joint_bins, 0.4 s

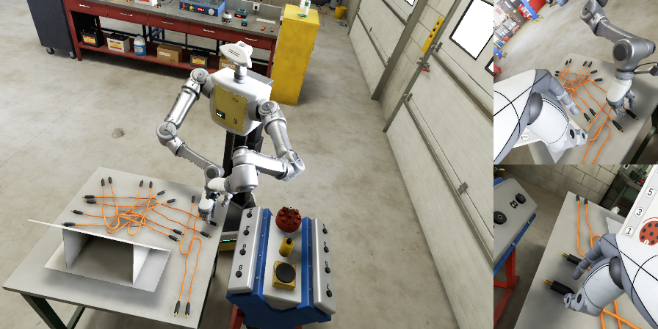R joints 70 3 -85 85 30 -72 97, 571 257 40, -5 16 -99, 98 21 -1, 15, tips 15 29 134, 16 73 136, 7 47 80, -11 43 71. L joints 68 59 -27 75 109 -105 -52, 671 356 342, -3 3 -100, -2 100 3, 15, tips 15 -29 134, 17 -72 135, 7 -47 80, -11 -44 72. Torso joints 772. Base. Camera 1291 748 1200, -67 -33 -66, -55 83 14

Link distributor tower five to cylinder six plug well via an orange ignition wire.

123 121 124 116 123 134 128 37 128 128 128 128 128 128 128 128 128 128 128 128 128 128 128 128 128 128 128 37 128 128 128 128 128 128 128 128 128 128 128 128 128 128 128 128
